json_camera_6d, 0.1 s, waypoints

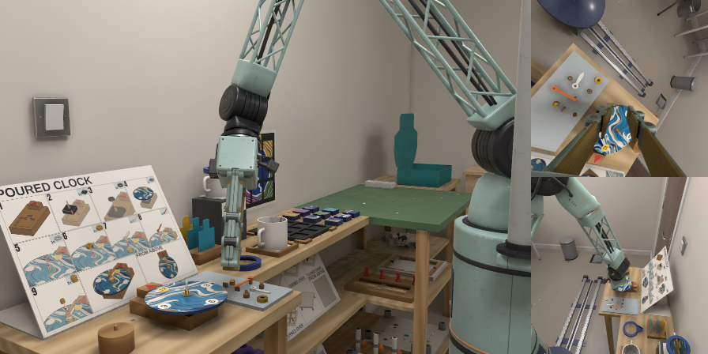R -70 160 1003, -6 94 -34, -1 -35 -94, 37. Camera 1212, -1 -99 -14
{"arm": {"position": [-0.070, 0.160, 1.003], "rotation": [0.998, 0.050, -0.033, -0.014, -0.345, -0.938], "gripper": 0.037}}

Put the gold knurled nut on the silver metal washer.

{"arm": {"position": [-0.055, 0.164, 1.009], "rotation": [0.934, 0.103, 0.343, 0.358, -0.228, -0.906], "gripper": 0.037}}
